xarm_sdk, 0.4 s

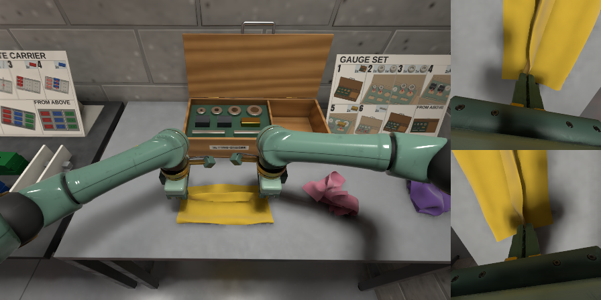R 428 -107 50, 0 1 -100, 100 -2 0, 2. L 432 121 34, -1 -1 -100, -100 0 1, 2. Base. Head 0 50. Camera 126 0 602, 64 0 -77, 0 -100 0
right.set_servo_cartesian([428.1, -107.3, 49.7, -179.8, -0.8, 88.6])
right.set_gripper_position(17)
left.set_servo_cartesian([432.3, 120.7, 34.3, 179.2, -0.6, -90.2])
left.set_gripper_position(17)
base.move(0.0, 0.0, 0.0)
head.move(-0.1, 50.0)

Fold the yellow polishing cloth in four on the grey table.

right.set_servo_cartesian([437.2, -108.4, 30.1, -180.0, -0.8, 88.5])
right.set_gripper_position(0)
left.set_servo_cartesian([434.5, 120.6, 28.2, 179.4, -0.7, -90.2])
left.set_gripper_position(0)
base.move(-0.1, 0.0, 0.0)
